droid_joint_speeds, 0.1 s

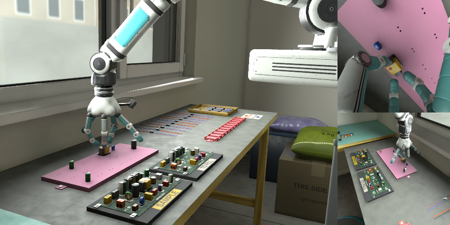R joints -32 65 74 0 42 -75, 600 335 44, 0 0 -100, -29 96 0, 36, tips 0 -27 147, 113 -36 129, 15 21 147, -15 21 147, -113 -37 129. Torso joints 762. Camera -272 999 348, 66 -73 -18, -74 -67 3

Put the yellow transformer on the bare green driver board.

[0.00, 0.00, 0.00, 0.00, 0.00, 0.00, 0.74, 0.000, 0.000, 0.000, 0.000, 0.000, 0.000, 0.000, 0.000, 0.000, 0.000, 0.000, 0.000, 0.000, 0.000, 0.000, 0.000]
